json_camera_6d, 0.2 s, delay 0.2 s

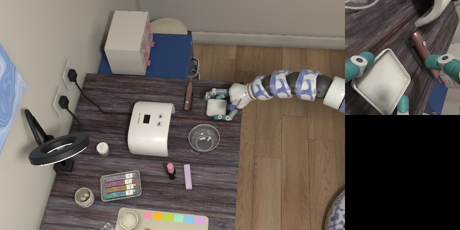R 155 -42 1588, -74 24 63, -19 -97 15, 75, tips 0 -49 147, 36 21 146, -39 23 147. Camera 1382, -9 -53 -85
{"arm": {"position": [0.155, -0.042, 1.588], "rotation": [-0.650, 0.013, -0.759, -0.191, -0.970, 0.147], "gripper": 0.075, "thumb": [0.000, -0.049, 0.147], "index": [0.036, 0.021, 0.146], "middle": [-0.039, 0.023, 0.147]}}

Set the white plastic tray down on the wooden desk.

{"arm": {"position": [0.156, -0.036, 1.598], "rotation": [-0.651, 0.010, -0.759, -0.190, -0.970, 0.150], "gripper": 0.075, "thumb": [0.000, -0.050, 0.147], "index": [0.037, 0.021, 0.146], "middle": [-0.040, 0.024, 0.147]}}
